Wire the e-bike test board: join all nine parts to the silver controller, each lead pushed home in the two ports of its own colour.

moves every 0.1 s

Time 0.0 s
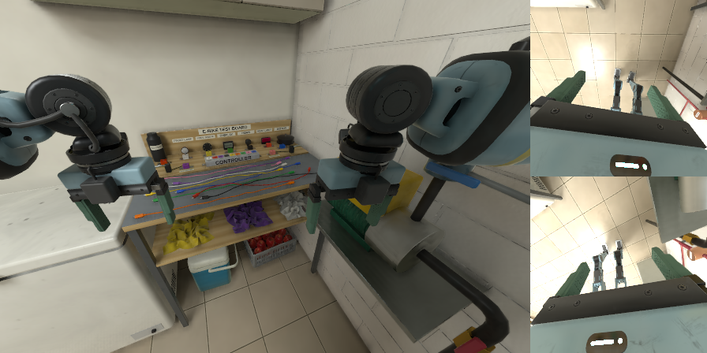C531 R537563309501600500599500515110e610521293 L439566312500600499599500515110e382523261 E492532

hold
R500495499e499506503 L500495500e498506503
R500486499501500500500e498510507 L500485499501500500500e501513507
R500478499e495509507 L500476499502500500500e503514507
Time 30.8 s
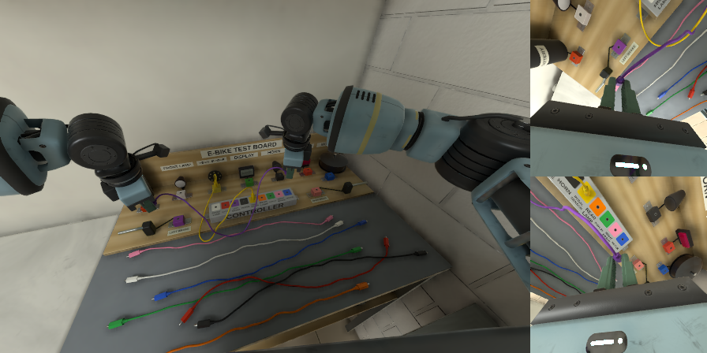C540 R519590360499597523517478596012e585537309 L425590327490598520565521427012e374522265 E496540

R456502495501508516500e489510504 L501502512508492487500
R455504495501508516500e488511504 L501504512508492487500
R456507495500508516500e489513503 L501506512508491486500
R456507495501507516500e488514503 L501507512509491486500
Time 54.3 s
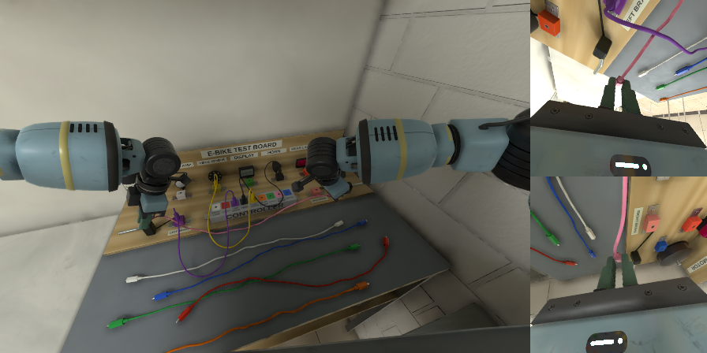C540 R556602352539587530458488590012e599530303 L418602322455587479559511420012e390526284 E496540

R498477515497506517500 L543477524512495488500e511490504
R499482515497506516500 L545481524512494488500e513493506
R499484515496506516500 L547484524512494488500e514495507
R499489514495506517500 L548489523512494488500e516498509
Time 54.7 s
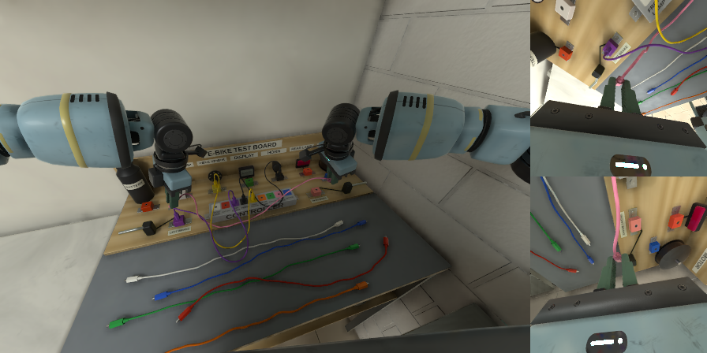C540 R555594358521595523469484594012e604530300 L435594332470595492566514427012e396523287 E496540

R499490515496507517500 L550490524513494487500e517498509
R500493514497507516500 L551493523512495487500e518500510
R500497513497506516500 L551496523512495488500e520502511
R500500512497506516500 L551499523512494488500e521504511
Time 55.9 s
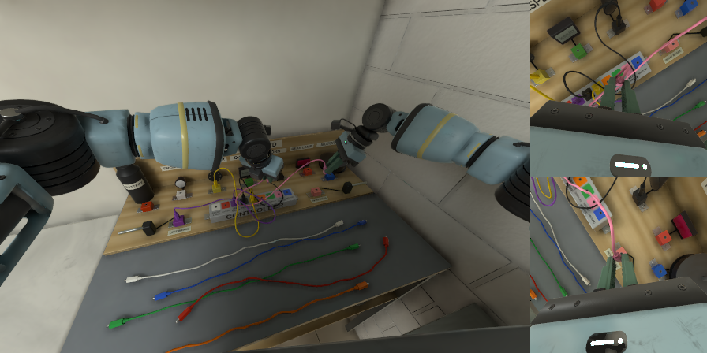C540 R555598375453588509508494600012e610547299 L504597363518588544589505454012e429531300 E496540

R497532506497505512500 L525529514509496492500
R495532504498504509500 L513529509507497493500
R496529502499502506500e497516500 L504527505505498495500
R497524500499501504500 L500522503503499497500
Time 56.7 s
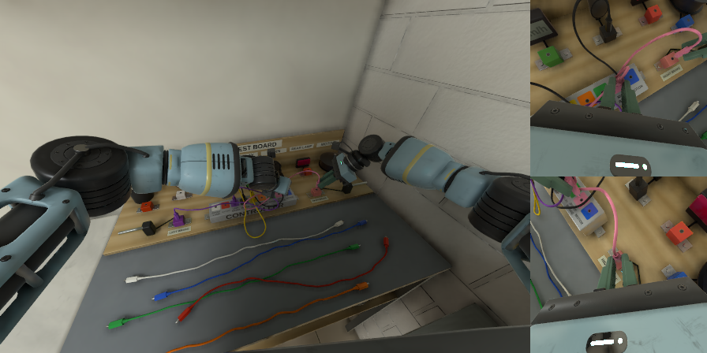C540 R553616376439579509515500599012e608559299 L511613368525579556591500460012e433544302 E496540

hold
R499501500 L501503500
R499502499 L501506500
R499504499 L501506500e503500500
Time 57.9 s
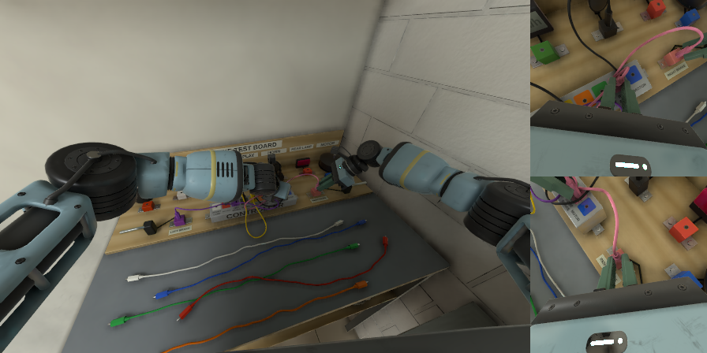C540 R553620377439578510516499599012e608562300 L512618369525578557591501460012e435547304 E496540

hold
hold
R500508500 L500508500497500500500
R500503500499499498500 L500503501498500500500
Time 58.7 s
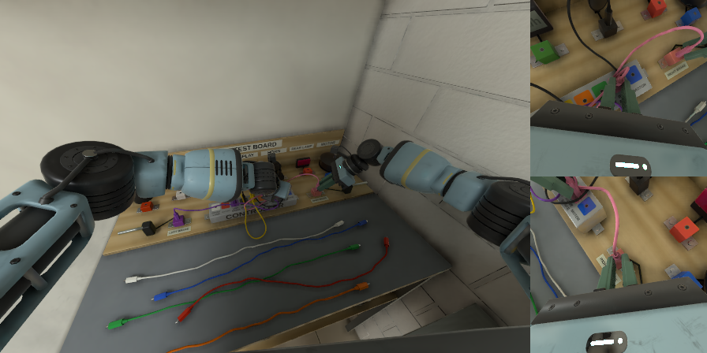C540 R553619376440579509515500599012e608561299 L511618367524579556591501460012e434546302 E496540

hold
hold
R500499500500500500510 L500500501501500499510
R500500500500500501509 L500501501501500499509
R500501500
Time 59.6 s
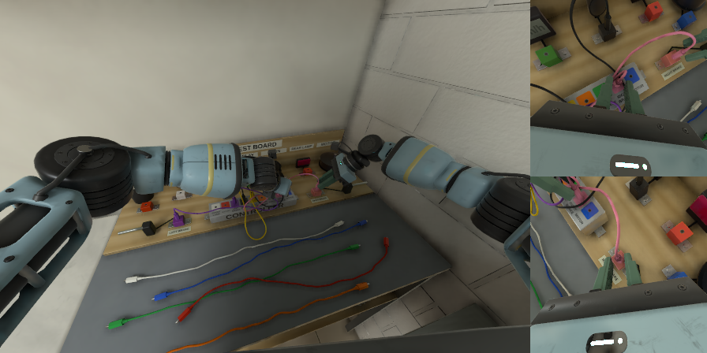C540 R553616376441580509515499599021e609558299 L512615367524579556591501459021e434542302 E496540

R502461496501498494500e504475500 L500463494496503505500
R503460493501497491500e505473498 L494462489494505508500
R503464489501496487500 L486467483492506510500
R502476485502496485500 L479478477491507512500
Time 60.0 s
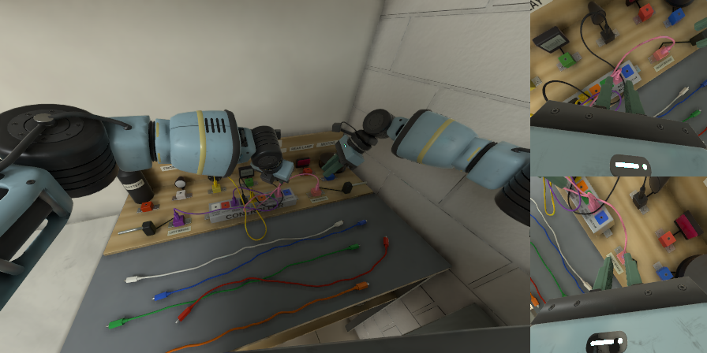C540 R554597373452588508510496599021e611546298 L509597362518587546588507452021e433531301 E496540

R502486483503495485500 L474487473490508513500
R503496482502495485500 L471496471490508513500
R504501482502495484503 L469501471490507513503
R502504483502495484500 L467505472490507513500e486490495
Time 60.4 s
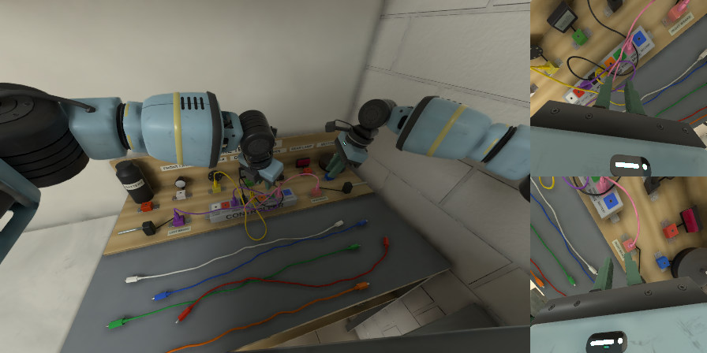C540 R555594365474596510501490599022e613539297 L497593350505595531579515441024e426525299 E496540

R501505483502495484500 L465507472490508513500
R501506483502495485500 L464507472490508513500
R501507484502495485500e495489502 L464508472490507513500
R501508485502495484500 L463509473490507514500
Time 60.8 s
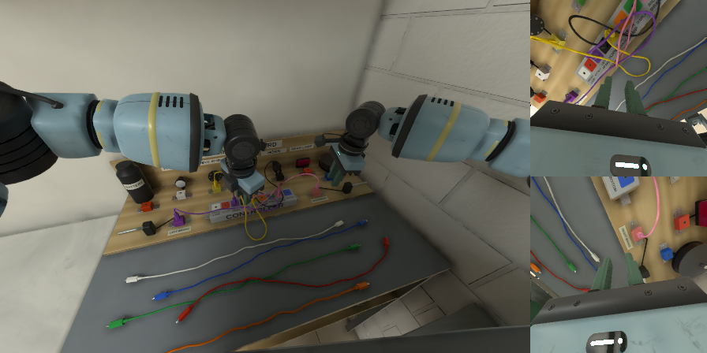C540 R556596359493599512492487599024e611535297 L483596339492598519569519431024e419522296 E496540

R500508485502496484500 L461510474490507514500e488495495
R499509485502496485500 L461509475490507513500
R499509486502495485500 L460510475490508513500
R500511486502495484500 L460512474490508513500
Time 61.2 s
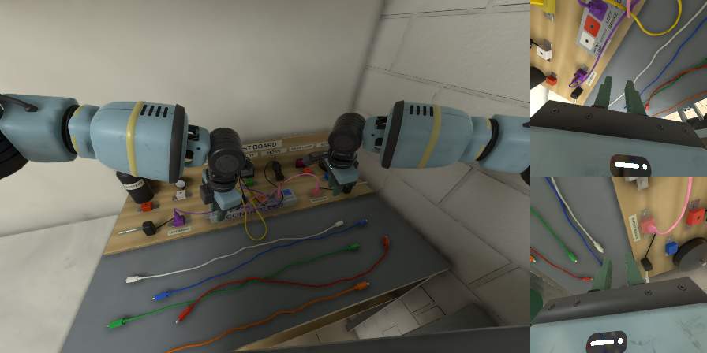C540 R556600351518597516480487597024e607532299 L464600326471596504555520419024e413521294 E496540

R500510487502495484503 L460510475490507513503
R499511487502495484500 L459510475490507513500e489498495
R499511487502496484500 L459511475490508513500
R499512487502496485500 L460512476490508513500
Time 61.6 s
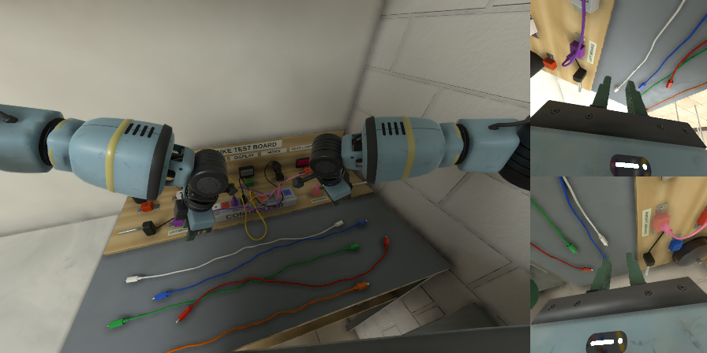C540 R556604346537590521471489595027e599531303 L449604316456590496543517412027e407521292 E496540

R500513488502495485500 L460514476490507513500
R501514489502495484500 L460514477491507513500
R501514489502495485500 L462514478491507513500e494504499
R501515490502496486500 L466515480491507512500
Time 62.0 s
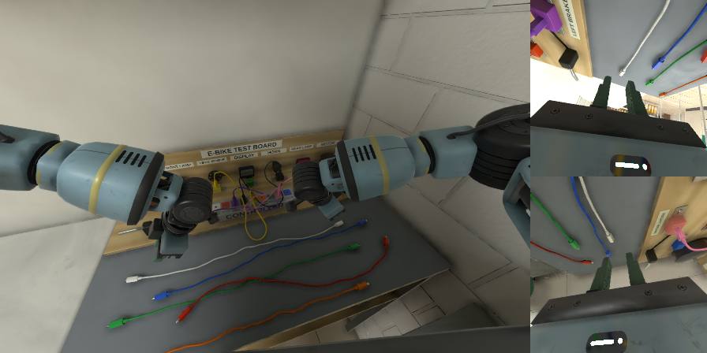C540 R556610341557577529461494592027e590533307 L429610304437576489529509405027e403524291 E496540

R502516493502497487500e477507508 L472516483492506511500
R504519496502497489500 L479519488493505509500
R506521499501497491500 L486521493495504507500
R506520500501498493500 L492519496496503506500
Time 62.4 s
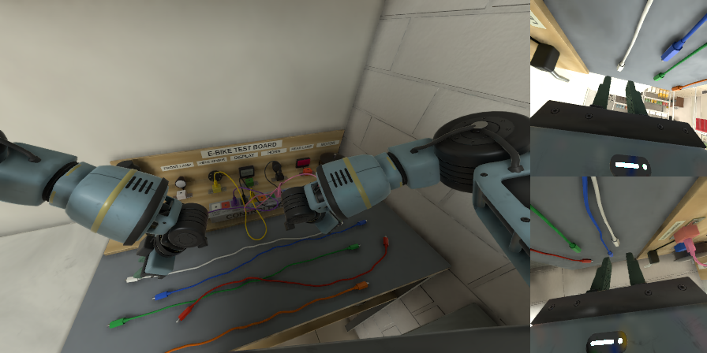C540 R557618339568565534456499590027e582538310 L419619298426566487520502402027e404530293 E496540

R505515501501498495500 L495515498497503504500
R503509500 L497509499498502502500
hold
hold
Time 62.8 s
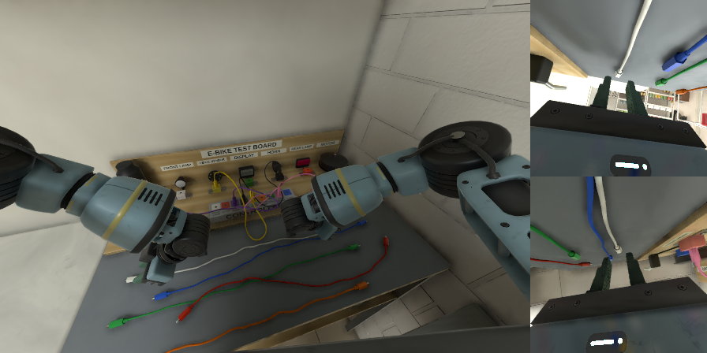C540 R559622339570562536455500589027e580541311 L418623298423562487517500401027e406534295 E496540

R506501503500501500495 L495501500500500500496
R512503506 L488502499
R514505507 L484503498e485505494
R513506507 L485505498500500501500e482510494
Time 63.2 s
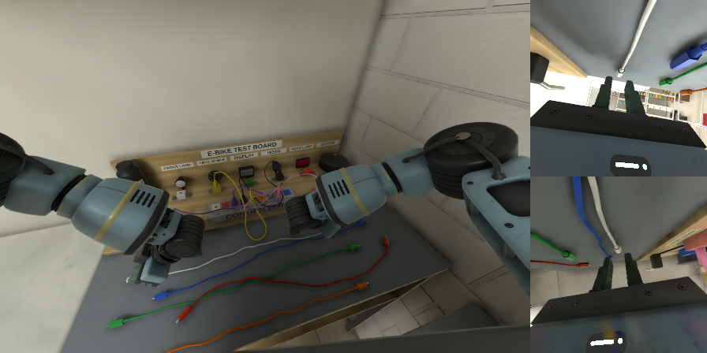C540 R563624341570562535456500590022e582541310 L413623297423562487517500401023e402534293 E496540

R509508505 L490508498e488512496
R504509503 L495510499
R501509501 L498509500
R501509500 L500508500
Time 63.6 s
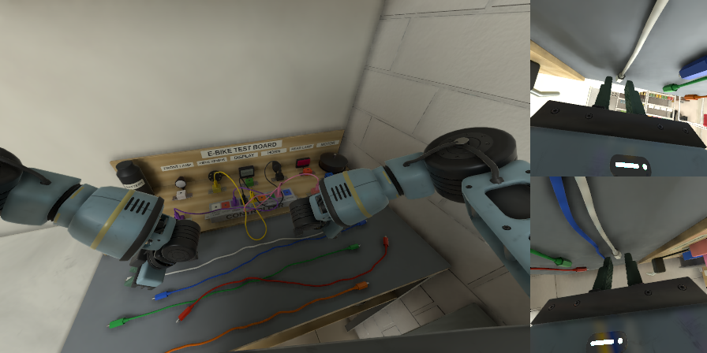C540 R565628342571562535456500590022e583544310 L410627297422561486517500401023e400539292 E496540

R500504500 L500504501
hold
hold
R500500500500500500478 L500500499500500500477
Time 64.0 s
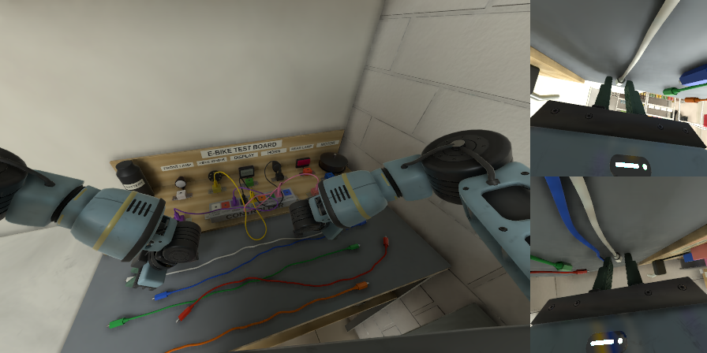C540 R565629343571562535455500590022e583544310 L410628297422561487517500401023e400540293 E496540

hold
L500500500
hold
hold
hold
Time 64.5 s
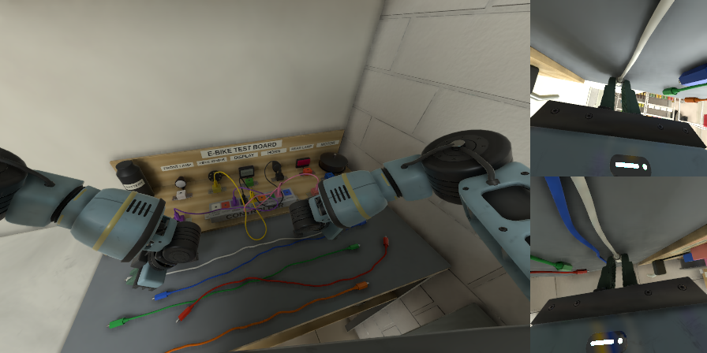C540 R565629343571562535455500590012e583545310 L410628297422561487517500401012e400540293 E496540

R499489500500502504500 L501489500503499497500
R498478500501504508500 L502478501505497494500
R496468500502506511500e518475493 L502468503507495491500
R493465499501507513500 L502464504508493489500
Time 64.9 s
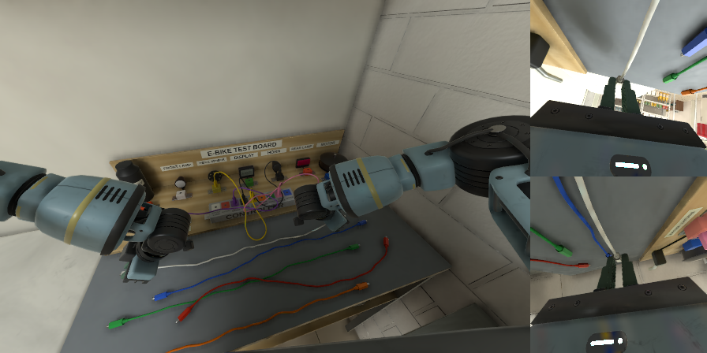C540 R564618342564570532462493592012e588538308 L411618297430570488523506403012e393532287 E496540

R484464502501508515500 L502464510509493488500e475473474
R476467505502509515500 L502467517509493488500e479477475
R470472506502509515500 L501472521509492488500e481484477
R466476506501509516500 L501475524509492487500
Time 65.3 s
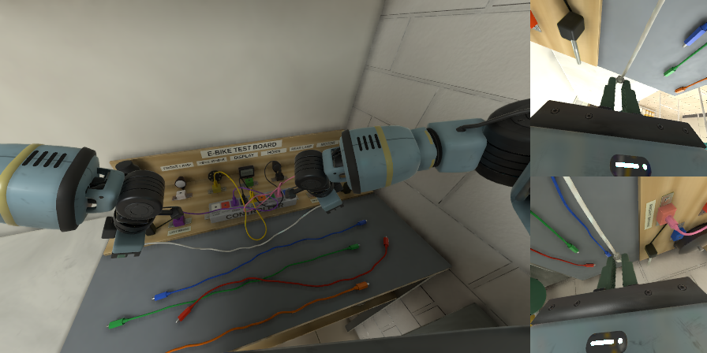C540 R553604344550583526477484596012e592530306 L412604305445583492536514408012e383523276 E496540

R463477507501508517500 L501477526510493487500
R462478507502508516500 L501478527510493488500
R460481506502509516500 L502480528510493488500
R458484506502509516500e486496503 L502482530510493487500
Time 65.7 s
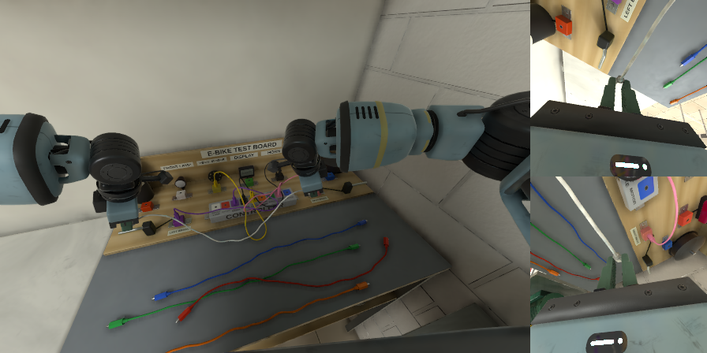C540 R536595347531592522495478597012e589529307 L413595317463593500549519415012e377521269 E496540

R458487506502508516500e485497504 L501485530510492487500
R457489505502508516500e486500504 L501487530510492488500
R456493504502508516500e485505505 L502490530510493488500
R455492504502508516500e484504504 L502490531510493487500
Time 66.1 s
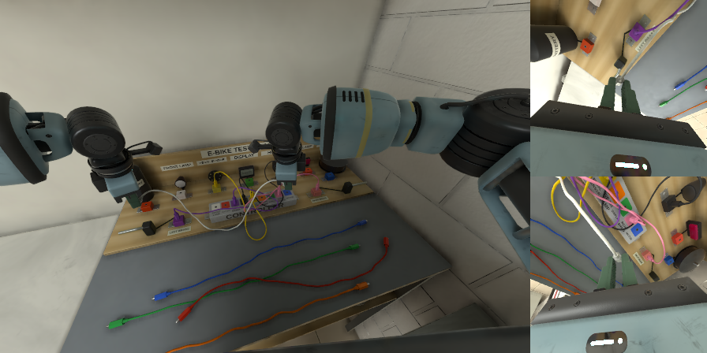C540 R519591349514596523511476596012e582529308 L413590329478597510561521423012e375522266 E496540

R454497502502509516500e483507505 L502494531510493487500
R453499501502509517500e484508505 L503496532510493487500
R453501501502508517500e484509504 L503498532510492487500
R453502501502508516500e482510504 L503498533510492487500
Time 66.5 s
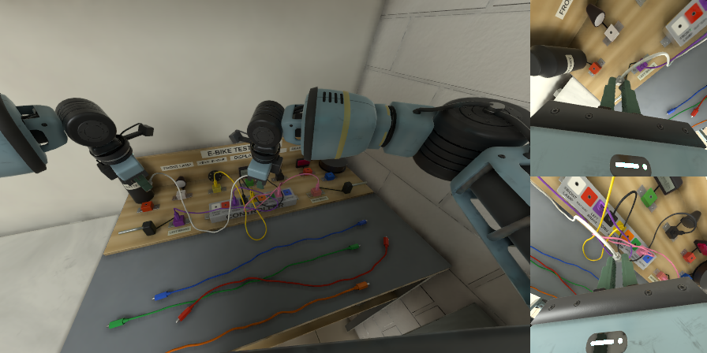C540 R496591350491596525532479593012e574532311 L414588345497597525574518436012e374525267 E496540

R452505500502509516500e481512504 L502501533510493487500
R452508499502509516500e481514504 L502505532510493487500
R452508500502508517500e481514503 L502505532510492487500
R454511499502508517500 L503510531510493488500
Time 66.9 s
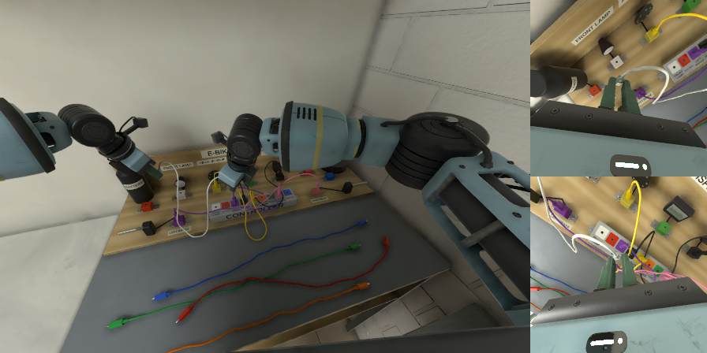C540 R475594349471591530548487587012e565537312 L415590359512591539584512447012e374530268 E496540

R458515500502508516500 L504517530510493488500
R462520501502508515500 L503524527510493488500
R473525502502507513500 L503532519508494490500e500518504
R485527502501505510500 L502537511506496492500e501517504
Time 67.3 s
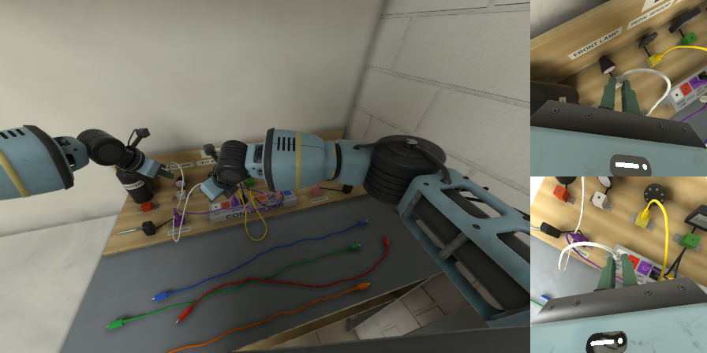C540 R461602350458584536559495581012e558547312 L416600368521583551590505456012e374538271 E496540

R494526502501503507500 L502536506504497494500
R497522502501502505500 L502531503503498496500
R499518502500502503500 L502525502502498498500
R499512501500501502500 L501517502502498498500
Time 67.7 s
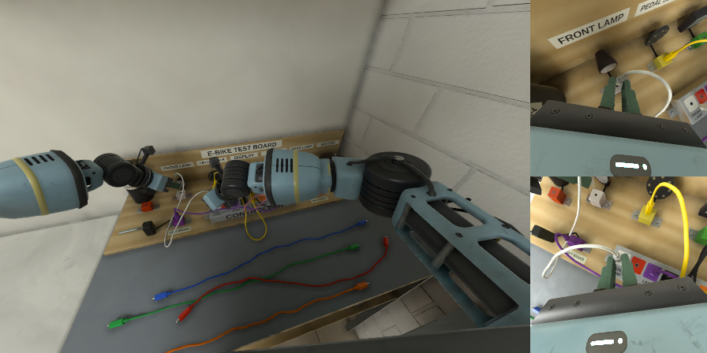C540 R459612351453580538562499578012e558555312 L417614371524579556591501459012e375545273 E496540

R500506500 L500509501
hold
R500500500 L500500499
hold
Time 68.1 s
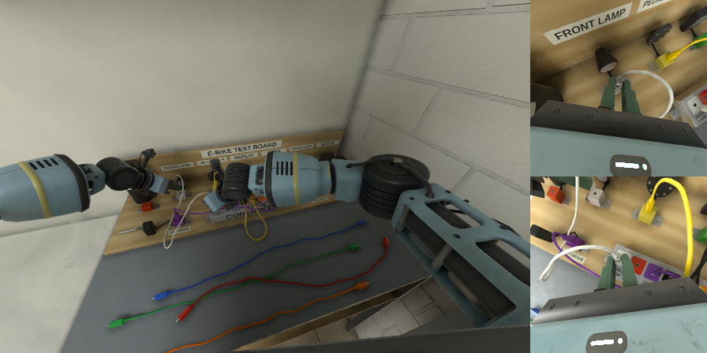C540 R459614351452579538562500578012e558556312 L417616371524578557592501460012e375546273 E496540

hold
R500501503 L500501498
R500501505 L500502496
R500502504 L500502497
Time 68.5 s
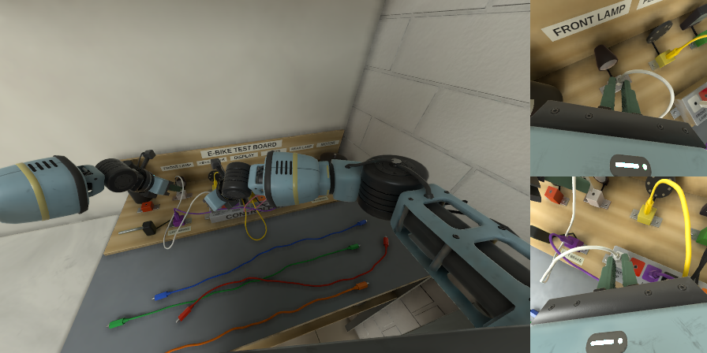C540 R459614352452579538562500578012e558557312 L417617370524578557592501460012e374546272 E496540

R500502501 L501503499
R500504500 L501504500
R500505500e499499500 L500505500
R500506500 L500506500
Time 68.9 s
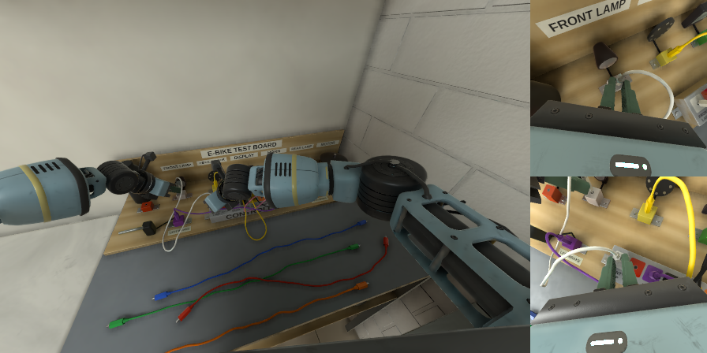C540 R459616352452579538562500578012e557557312 L417619370524578557592501460012e374547272 E496540

R500507500 L500507499
R501511500 L499509499499500500500
R501515500499501499500 L499513499
R501518500498501498500 L500514499497501501500
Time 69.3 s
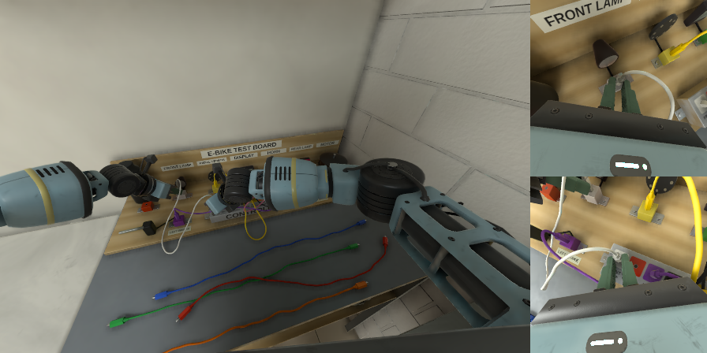C540 R459618353452578539563500578013e557558312 L417621370525578558592501460012e374548273 E496540

R500513500 L500513498
R500514500
L499513498497500500500
hold
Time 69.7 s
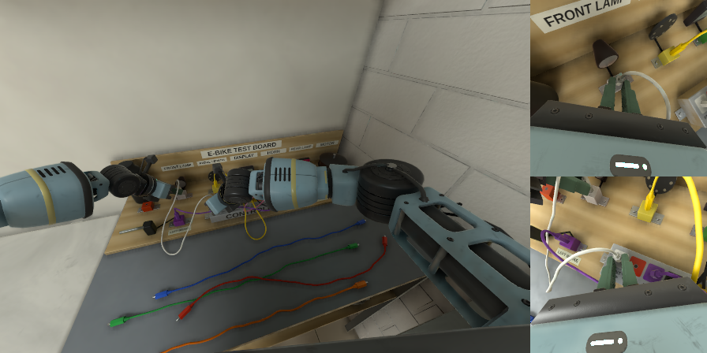C540 R459618353452578540563499578012e557559313 L417621371525577558592501460012e374549274 E496540

hold
hold
R500509501498500498500 L500508499497500501500
R499504501 L500504499e501496502
R499502501499500499500 L500501499498500500500e501495501
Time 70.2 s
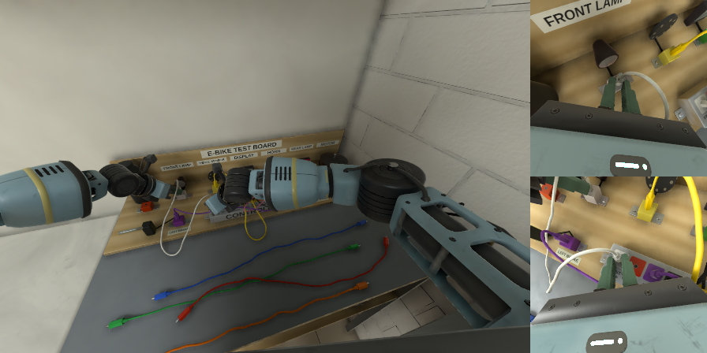C540 R459617352452579539563500578012e558558312 L417620370524578558592501460012e374548273 E496540

R499500501 L500500499
L500499499
hold
hold
R499500501500500500510 L500500499500500500510
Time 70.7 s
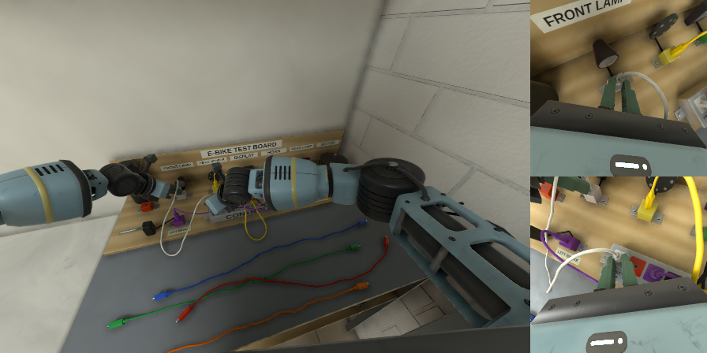C540 R459617352452579539563500578012e557558312 L417621370524578557592500460012e375547273 E496540

R499501501500500500509 L500501499500500500509
hold
R501501500500500500500 L500500499
R501491499500499499500 L501489499498501501500
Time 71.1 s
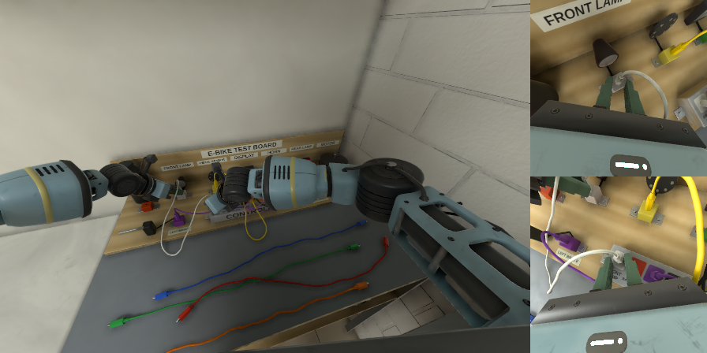C540 R459617352453579539563500578021e557558312 L417621370524578557592501460021e375547273 E496540

R501479497500498497500 L501476498497501502500
R501468495500497495500 L502464496496501503500
R502463493499496493500e497470502 L503458494494501503500
R512464490499494489500 L506457486491501505500e501473497
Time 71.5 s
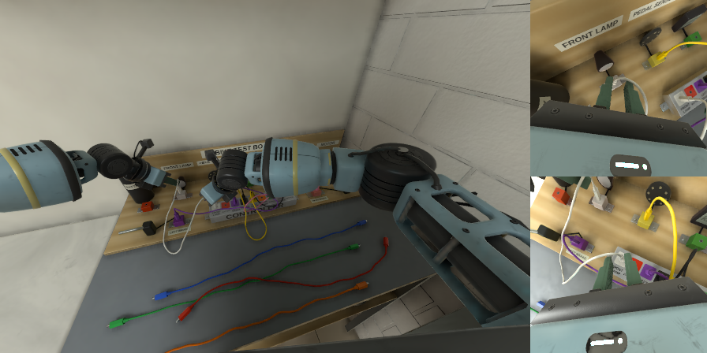C540 R459604350456582537559495581021e557549312 L418605368522582552591502459021e374540271 E496540

R525470486499492486500 L510462477489502507500e504471499
R536478483499491485500 L513470471488502508500
R543490481499491484500 L515483466486502509500
R547498481498491483500 L516491463486502509500
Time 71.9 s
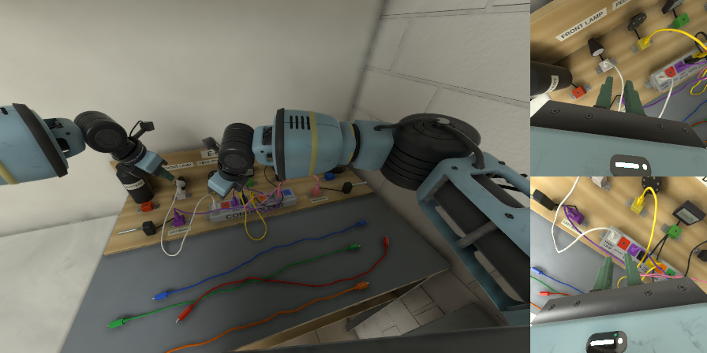C540 R471594344469590532548486587021e564537312 L422593358515591538590504456021e376530271 E496540

R548502481498491483503 L517495463486503508503e508484503
R550505482499490483500 L517500463486503508500e510484505
R551506483499490483500e525488495 L517502464487502508500
R552508485498491483500e524490495 L517505465486502509500
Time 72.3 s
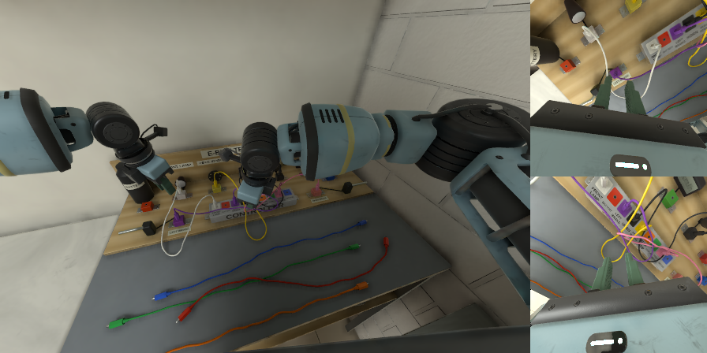C540 R492594336488595527530477593024e575532310 L429591342504598519588506452024e380523273 E496540

R552507488499491483500e524491494 L516505467486502509500
R553510490498491483500e524493493 L516509468486502508500
R553509492499491483500 L517509469487502508500
R552510493499491483500 L517511469486503508500
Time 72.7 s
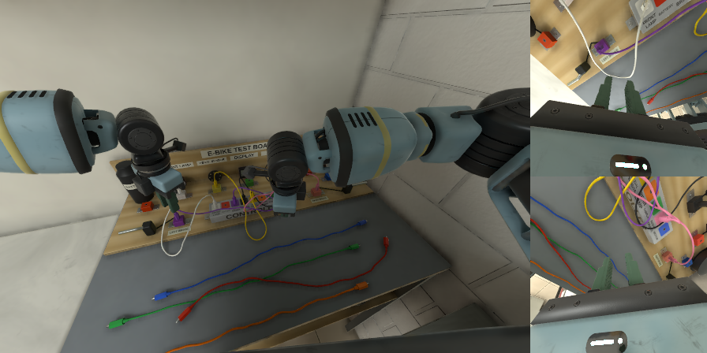C540 R518598331511596526508473596024e586528307 L438593326490599496585507448024e387520278 E496540

R553511494498490483500 L517513470486503508500
R553509495499490484500 L517513472487502508500
R554510495499491484503e522496490 L517514471486502509503
R554511496499491483500 L516514471486502509500
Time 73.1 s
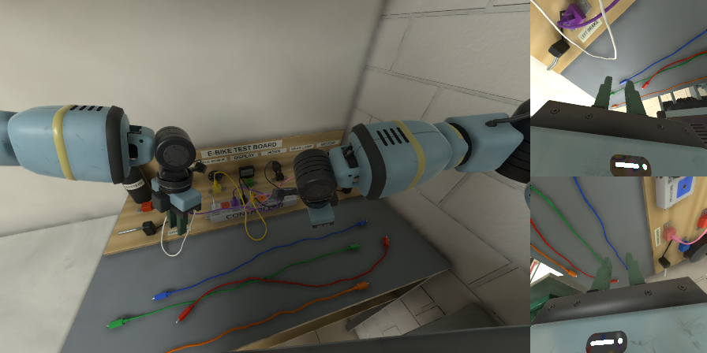C540 R541602328530591527487476596027e597527303 L445599313477594476582506443025e396521286 E496540

R553510497499491483500 L516515472487502508500
R553511497499491483500 L516516473487502508500e528509517
R552512496499491483500 L515516472486502508500e529511516
R552513496499491484500 L515517472486502508500
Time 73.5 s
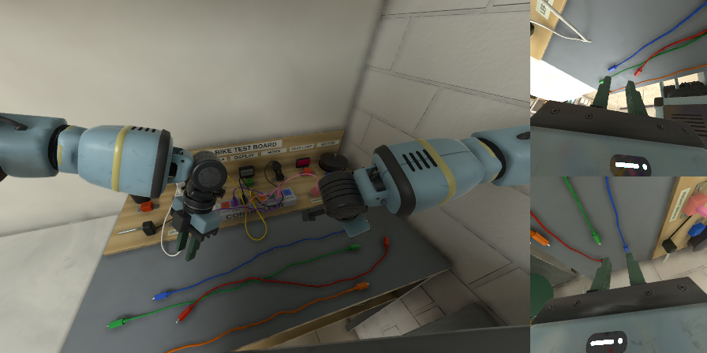C540 R565607327548582531468483593027e606528299 L452605300464584459580504440027e408526294 E496540

R550514496499491484500 L514518473487502508500
R545516495499491485500e519515490 L511519474488502508500
R539516494499492486500e517518492 L509519477489502507500
R529519494499493488500e511519496 L504521481490502505500
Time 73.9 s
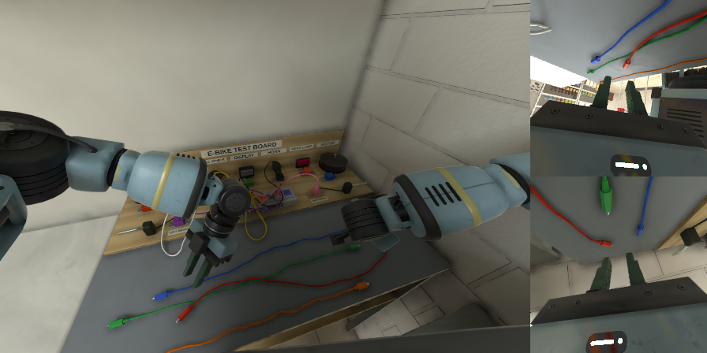C540 R585614325561570538453493588027e615533294 L457613289454570446577502436027e419535299 E496540

R520521493500494490500e508524498 L500522484492501504500
R512518494500496492500e503520501 L498519489494501504500
R507516494500497494500 L497517492496501503500
R503509497 L498509496498500501500
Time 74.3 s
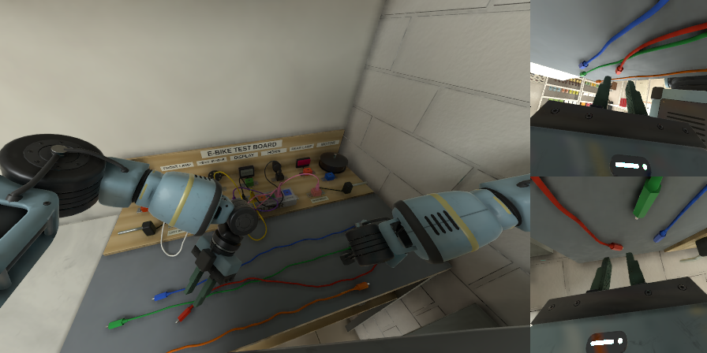C540 R591622322566562542447500585027e616542294 L457622283449562440576500435027e424543301 E496540

hold
R500500500 L500500499500500500500
hold
R501500501499500500503 L500501500500500500494
